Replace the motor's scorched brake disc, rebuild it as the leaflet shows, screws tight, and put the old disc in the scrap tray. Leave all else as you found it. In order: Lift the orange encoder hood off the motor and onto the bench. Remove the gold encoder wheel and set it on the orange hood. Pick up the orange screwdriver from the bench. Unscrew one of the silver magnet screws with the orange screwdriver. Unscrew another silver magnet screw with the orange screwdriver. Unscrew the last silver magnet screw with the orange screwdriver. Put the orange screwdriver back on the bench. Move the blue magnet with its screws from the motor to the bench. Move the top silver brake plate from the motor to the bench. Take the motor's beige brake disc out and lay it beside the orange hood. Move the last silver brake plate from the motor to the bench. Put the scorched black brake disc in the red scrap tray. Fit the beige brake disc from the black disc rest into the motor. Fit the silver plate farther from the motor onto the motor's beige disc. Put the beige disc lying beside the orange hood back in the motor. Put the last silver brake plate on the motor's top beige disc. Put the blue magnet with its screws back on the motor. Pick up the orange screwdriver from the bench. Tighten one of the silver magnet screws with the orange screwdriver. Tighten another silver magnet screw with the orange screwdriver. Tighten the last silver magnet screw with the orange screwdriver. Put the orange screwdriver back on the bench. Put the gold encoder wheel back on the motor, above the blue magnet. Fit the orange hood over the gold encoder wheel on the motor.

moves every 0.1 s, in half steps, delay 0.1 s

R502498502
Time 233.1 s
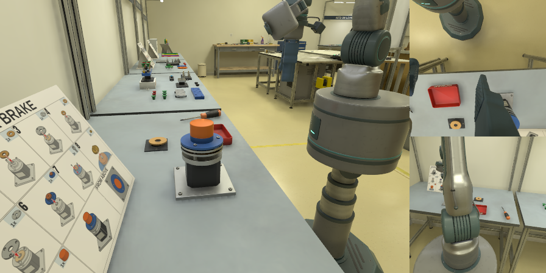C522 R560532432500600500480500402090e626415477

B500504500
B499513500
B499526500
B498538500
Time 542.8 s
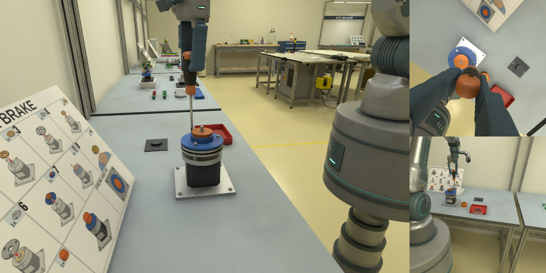C522 R490521408496600498452500588031e583428422

R502494500500490500500
R497492496500450500500
R493492493500408500500
R490496492500388500500
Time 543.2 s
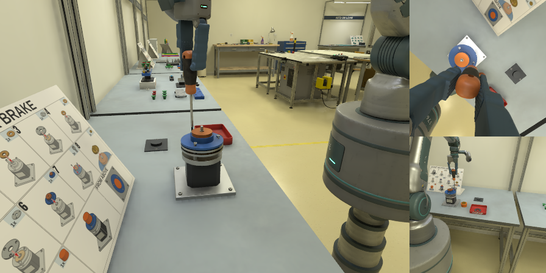C522 R489520407498600498423500564031e582429422

R492498489498384500500
R497498486498384500500
R501496485498384500500
R503496485498384500500
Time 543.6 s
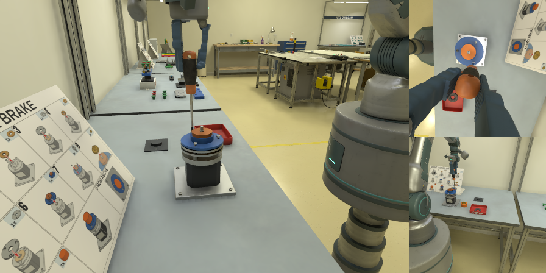C522 R488520404501600497402500481031e579432420

R506496487496386501500
R510496488496386501500
R514496489498384500500
R517496493500384500500
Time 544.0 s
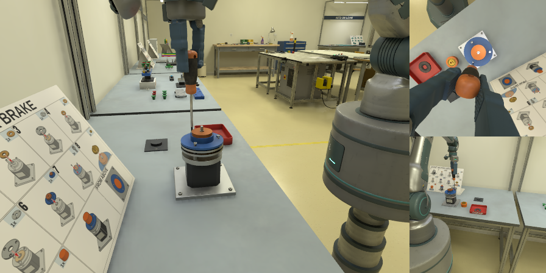C522 R489520400503600498452499412031e579432419

R517496495500384498500
R518496500498384498500
R519498504498384498500
R520498506500384498500
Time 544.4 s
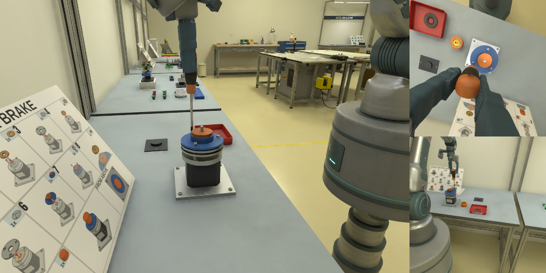C522 R492521400503600501538499407031e581430418

R518496509500384500500
R516496511500386500500
R513496516500386498500
R509496517500384498500
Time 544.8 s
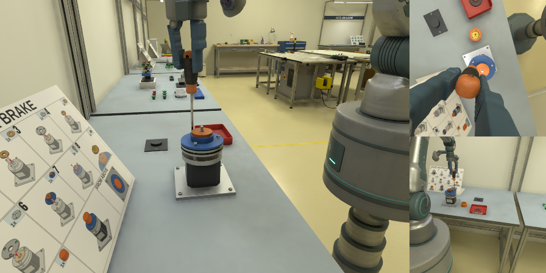C522 R495520402501600503595500470031e584428419

R505498517500384498500
R503498518500384500500
R502496518500388500500
R499496515502412500500
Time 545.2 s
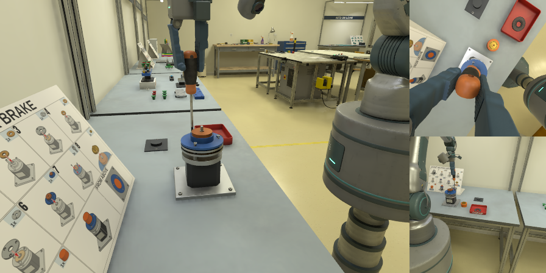C522 R495520405498600503584500554031e586427420

R498498509502442500500
R501502504500470500500
R502504502500496500500
R506504499500530500500
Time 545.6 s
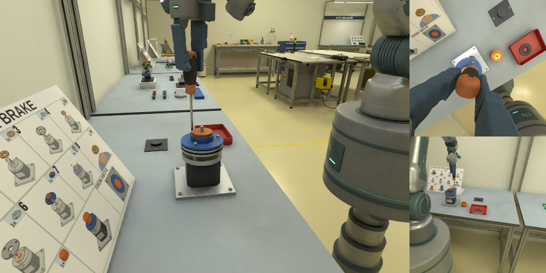C522 R495521406497600503567500574031e586426421

R507502495502562500500
R508502490502590500500
R506500487502608500500
R503500485500614500500
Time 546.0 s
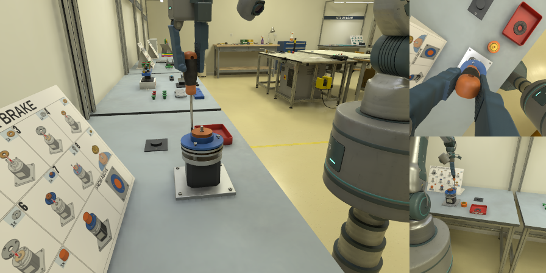C522 R496521403499600505598500521031e585427419

R500500488500614500500
R496498489498614500500
R494498489500614502500
R492500491500614502500
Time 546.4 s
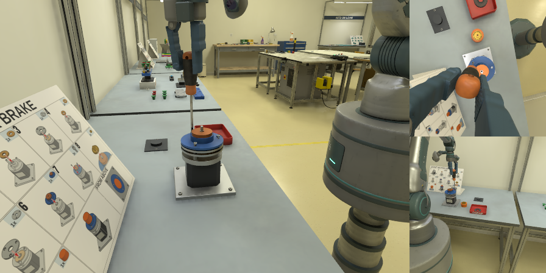C522 R494521400503600503579500439031e582430418

R491498494500614502500
R487498498500614502500
R486498503500614502500
R487498507500614502500
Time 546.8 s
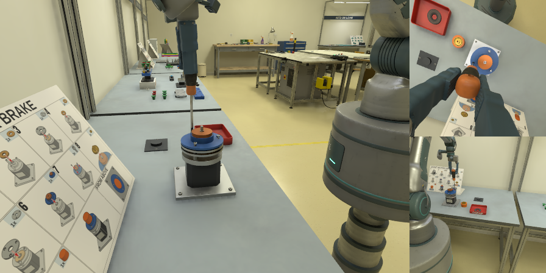C522 R491521399505600500505500400031e579432418

R489498508500614502500
R492498512502614502500
R493498514502614502500
R495498515502614502500
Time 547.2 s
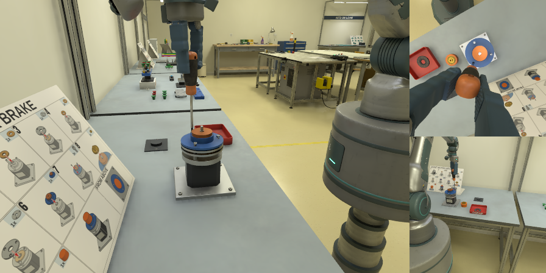C522 R488521402503600497426500432031e578432419

R499498516502614502500
R502498518502612502500
R505500517502612500500
R507500517504614499500
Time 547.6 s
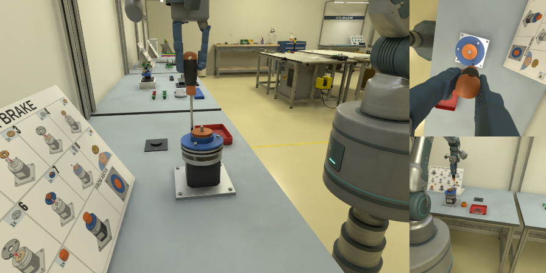C522 R488521405499600496401499512031e580431421

R511500514504614499500
R515500513502614500500
R516500511502606500500
R511500506502566498500
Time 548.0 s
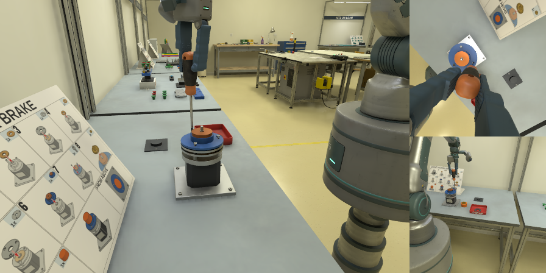C522 R490521407496600498444499583031e583428422

hold
R505500503502502498500
hold
R505500503
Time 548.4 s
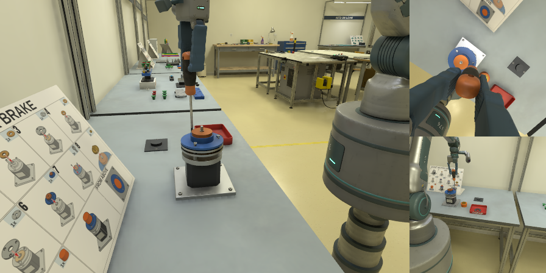C522 R490521407496600498453500588031e583428422

R502496502
R500494500502490498500
R498492498502450498500
R493492495500406500500
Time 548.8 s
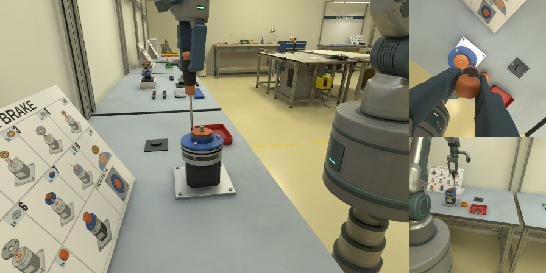C522 R489521407497600499439500579031e582429422

R492496491500386500500
R491498487498384500500
R495498485498384500500
R499496484498384500500
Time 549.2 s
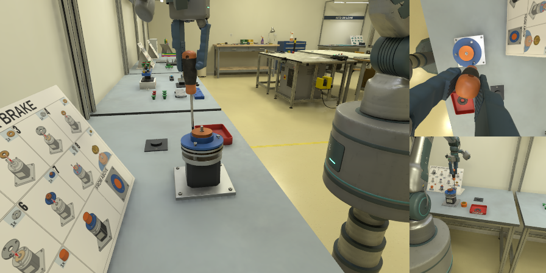C522 R487521404501600497400501504031e579432420

R505496485498386500500
R508496488496386501500
R512496489496384501500
R514496489496384501500
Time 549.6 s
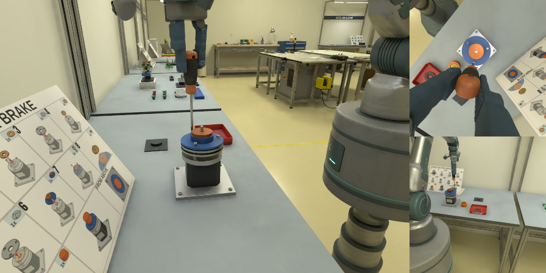C522 R488521401502600498434500425031e578432419

R517496491498384498500
R518496497500384498500
R518498500498384498500
R521498504498384498500
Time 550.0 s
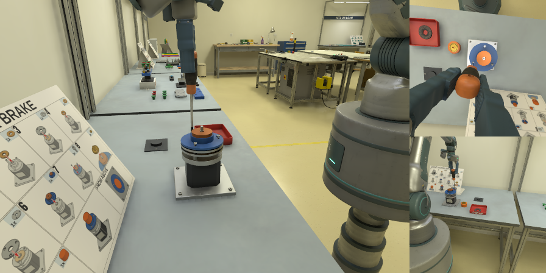C522 R492521399504600500516500401031e580431418

R520496506498384498500
R518496509500384498500
R515498513500384500500
R513498516500384500500
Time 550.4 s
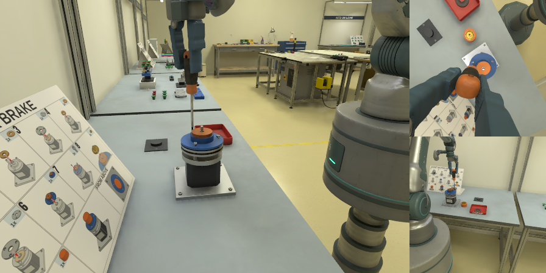C522 R495521401502600502587500450031e583428418

R509496517500384498500
R505496517500384498500
R502498518500384498500
R500498518500390500500
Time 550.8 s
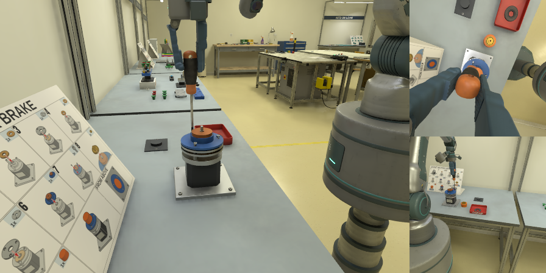C522 R496520404499600502593500536031e585427420

R499498515502414500500
R500498508502442500500
R501500504502470500500
R504504501500496500500
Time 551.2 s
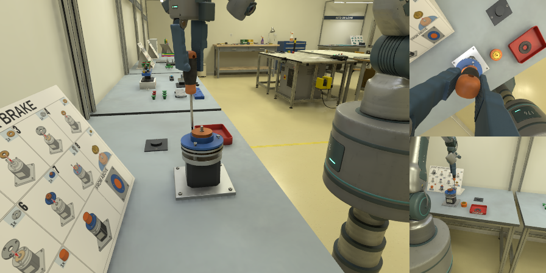C522 R495521406498600503566499575031e586427421

R506504499500530500500
R509502494502562498500
R508502490502590498500
R507500486502606498500
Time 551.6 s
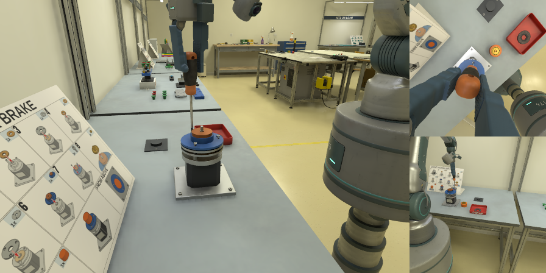C522 R495521405499600504591500541031e586427420

R503500485500614500500
R501500485500616500500
R498498488498616500500
R494498489498614500500
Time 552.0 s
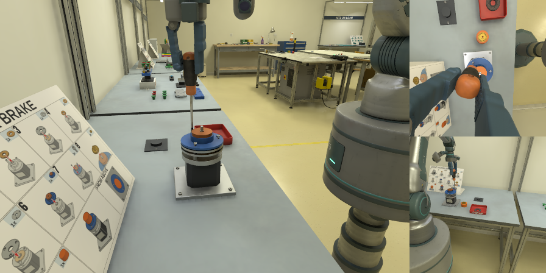C522 R495521401502600504591500457031e583429418

R490498492500614500500
R489498494500614500500
R489498498500614502500
R488498500500614502500
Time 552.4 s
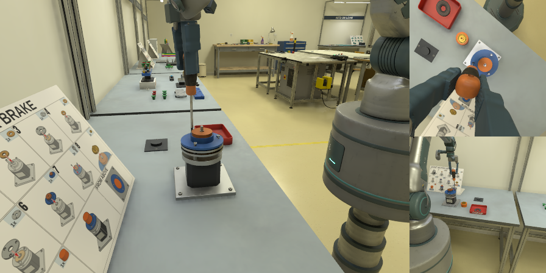C522 R492521399504600501526500403031e579431418

R489498504500614502500
R489498508500614502500
R490498512500614502500
R493498514502614500500
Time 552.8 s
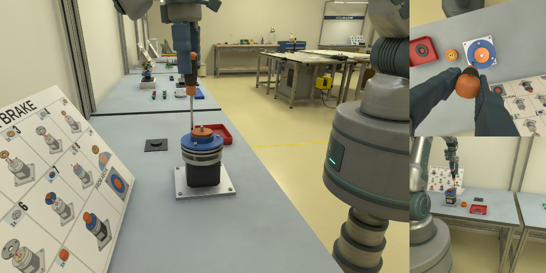C522 R489521401503600497443500418031e578432419

R495498515502612500500
R499498516502612500500
R502498518502614500500
R505498517504614499500
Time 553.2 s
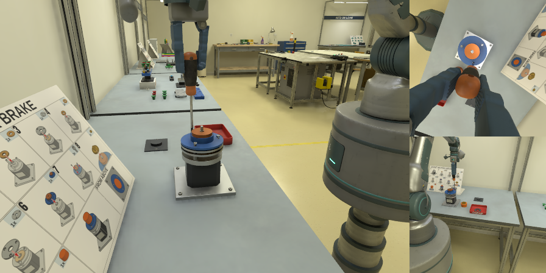C522 R487521404500600496400500491031e579431421

R509498517504614499500
R513498516504614499500
R515500513502614498500
R516500511502606498500
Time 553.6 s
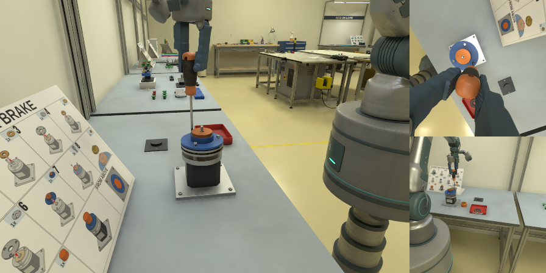C522 R489521407497600497429499570031e582429422

R511500506502564498500
R507500503502522498500
hold
hold
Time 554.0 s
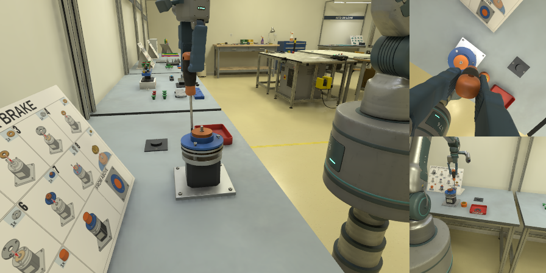C522 R490521407496600498453500588031e583428422

R502496502
R500494500502490498500
R495492497502450498500
R493492493500406498500
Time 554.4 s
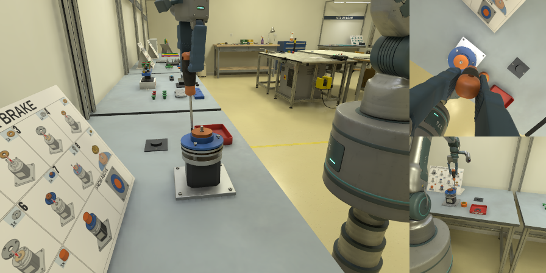C522 R489521407498600499439500579031e582429422

R492496491498386500500
R494498489496384501500
R497496486498384500500
R501496484498384500500
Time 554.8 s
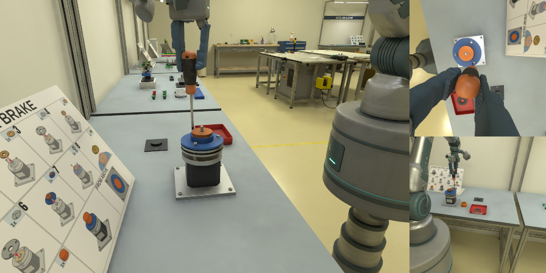C522 R488521404501600497400501504031e579432421

R505498485496384501500
R507496486496386501500
R512496489496386501500
R514496489498384500500
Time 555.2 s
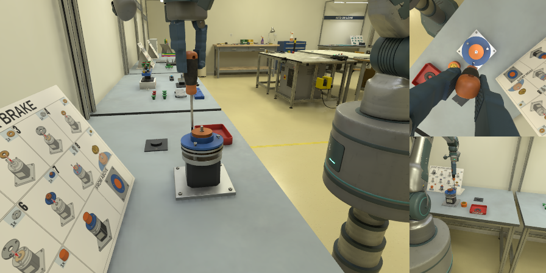C522 R489521401503600498433500425031e578432419

R517496493498384500500
R518496497498384498500
R518496500498384498500
R519498504498384498500
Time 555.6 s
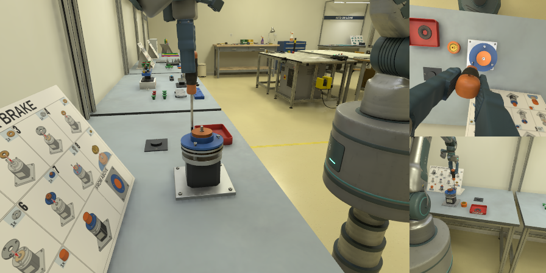C522 R492521399504600500516499401031e580431418

R520498506500384500500
R518496509500384500500
R515496513500384498500
R511498516500384498500
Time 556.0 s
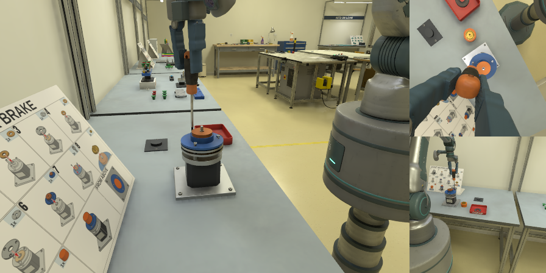C522 R495521401502600502587500450031e583428418

R508498519500384498500
R505496517500384500500
R503496518500384500500
R499496516500390500500
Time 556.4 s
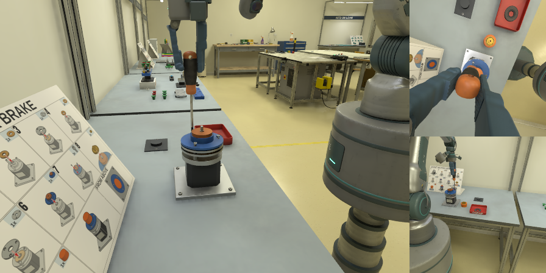C522 R496521405499600503593500536031e586427420

R498498513502414500500
R500498508502442500500
R501500506502470500500
R503504504500496500500
